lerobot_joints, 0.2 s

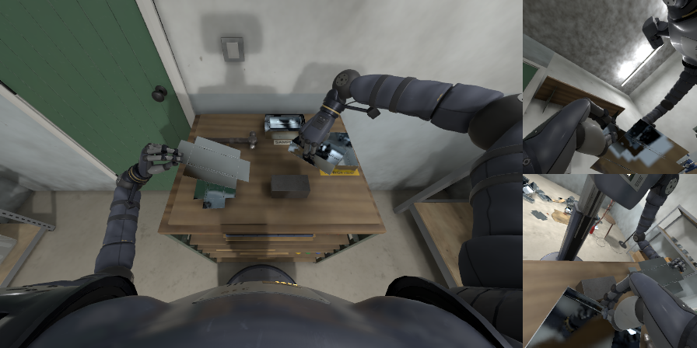R joints 93 37 -106 77 -46 83 77, 508 -168 162, -1 1 -100, -70 71 1, 0, tips 15 38 124, 24 50 125, 9 51 124, -9 40 58, -21 40 53. L joints 7 24 11 80 147 -91 -87, 452 247 209, 20 -98 -3, -1 3 -100, 0, tips 15 -42 123, 24 -53 125, 7 -53 125, -10 -43 56, -22 -42 51. Torso joints 796. Base. Head 0 56. Camera 122 0 616, 56 0 -83, 0 -100 0
{"right_j1.pos": 93.3, "right_j2.pos": 36.9, "right_j3.pos": -106.5, "right_j4.pos": 76.9, "right_j5.pos": -46.3, "right_j6.pos": 82.6, "right_j7.pos": 77.5, "right_grip.pos": 0, "right_thumb_x.pos": 15.1, "right_thumb_y.pos": 38.0, "right_thumb_z.pos": 123.9, "right_index_x.pos": 24.1, "right_index_y.pos": 49.9, "right_index_z.pos": 124.6, "right_middle_x.pos": 8.7, "right_middle_y.pos": 51.4, "right_middle_z.pos": 124.1, "right_ring_x.pos": -9.5, "right_ring_y.pos": 40.5, "right_ring_z.pos": 58.0, "right_little_x.pos": -21.1, "right_little_y.pos": 39.7, "right_little_z.pos": 52.7, "left_j1.pos": 7.3, "left_j2.pos": 23.7, "left_j3.pos": 11.0, "left_j4.pos": 79.5, "left_j5.pos": 146.7, "left_j6.pos": -91.1, "left_j7.pos": -87.0, "left_grip.pos": 0, "left_thumb_x.pos": 15.2, "left_thumb_y.pos": -41.7, "left_thumb_z.pos": 122.5, "left_index_x.pos": 24.5, "left_index_y.pos": -53.0, "left_index_z.pos": 124.8, "left_middle_x.pos": 6.7, "left_middle_y.pos": -53.1, "left_middle_z.pos": 125.3, "left_ring_x.pos": -10.1, "left_ring_y.pos": -43.2, "left_ring_z.pos": 55.5, "left_little_x.pos": -21.9, "left_little_y.pos": -41.7, "left_little_z.pos": 50.9, "t1.pos": 796.3, "forward.pos": 0.0, "left.pos": 0.0, "turn_left.pos": 0.0, "pan.pos": 0.1, "tilt.pos": 56.0}

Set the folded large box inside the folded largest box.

{"right_j1.pos": 92.5, "right_j2.pos": 38.1, "right_j3.pos": -106.2, "right_j4.pos": 69.2, "right_j5.pos": -45.2, "right_j6.pos": 79.1, "right_j7.pos": 83.0, "right_grip.pos": 0, "right_thumb_x.pos": 18.4, "right_thumb_y.pos": 64.8, "right_thumb_z.pos": 111.4, "right_index_x.pos": 19.9, "right_index_y.pos": 38.6, "right_index_z.pos": 119.5, "right_middle_x.pos": 5.1, "right_middle_y.pos": 41.2, "right_middle_z.pos": 118.3, "right_ring_x.pos": -10.5, "right_ring_y.pos": 41.5, "right_ring_z.pos": 56.3, "right_little_x.pos": -21.0, "right_little_y.pos": 40.8, "right_little_z.pos": 51.9, "left_j1.pos": 7.3, "left_j2.pos": 23.6, "left_j3.pos": 11.0, "left_j4.pos": 79.4, "left_j5.pos": 146.8, "left_j6.pos": -91.2, "left_j7.pos": -87.1, "left_grip.pos": 0, "left_thumb_x.pos": 17.9, "left_thumb_y.pos": -72.2, "left_thumb_z.pos": 106.3, "left_index_x.pos": 19.4, "left_index_y.pos": -35.0, "left_index_z.pos": 114.8, "left_middle_x.pos": 3.7, "left_middle_y.pos": -30.0, "left_middle_z.pos": 109.3, "left_ring_x.pos": -10.2, "left_ring_y.pos": -43.5, "left_ring_z.pos": 55.3, "left_little_x.pos": -21.5, "left_little_y.pos": -41.7, "left_little_z.pos": 50.9, "t1.pos": 796.4, "forward.pos": 0.2, "left.pos": 0.0, "turn_left.pos": 0.0, "pan.pos": 0.1, "tilt.pos": 55.9}
